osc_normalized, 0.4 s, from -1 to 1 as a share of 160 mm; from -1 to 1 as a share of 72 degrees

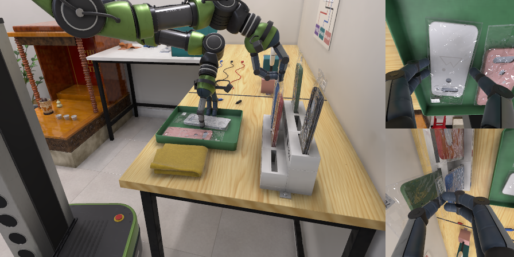R 775 -23 989, 40 -5 -92, -89 23 -40, 0, tips 0 -13 148, 12 -4 134, -12 -4 134. L 584 63 824, 0 0 -100, -36 -93 0, 76, tips 0 47 145, 12 -46 147, -12 -46 147. Base. Camera 568 -723 1203, -4 88 -47, 100 2 -4

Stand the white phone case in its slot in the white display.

[0.000, 0.000, 0.000, 0.000, 0.000, 0.000, 1.00, 0.000, -0.158, 0.066, 0.000, 0.089, 0.060, 0.000, 0.089, 0.060, -0.002, 0.001, 0.091, 0.000, 0.000, 0.000, 0.03, 0.000, 0.000, 0.000, 0.000, 0.000, 0.000, 0.000, 0.000, 0.000, 0.000, 0.000, 0.000]
